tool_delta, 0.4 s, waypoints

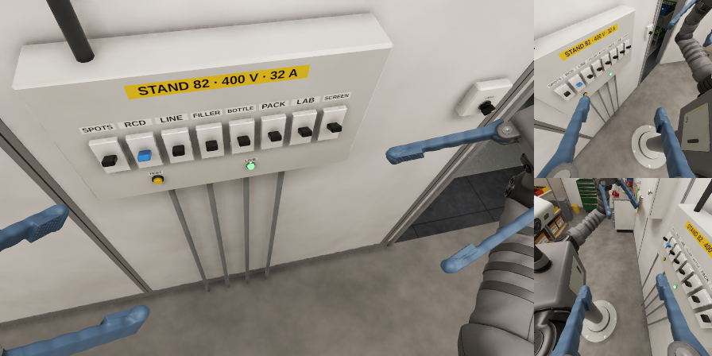R 198 343 189, -79 59 -16, -31 -16 94, 124. L -161 343 111, 46 66 59, 71 12 -70, 124. Camera 1769, 4 84 54, 100 -4 0

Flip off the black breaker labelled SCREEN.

R494508502496500504460
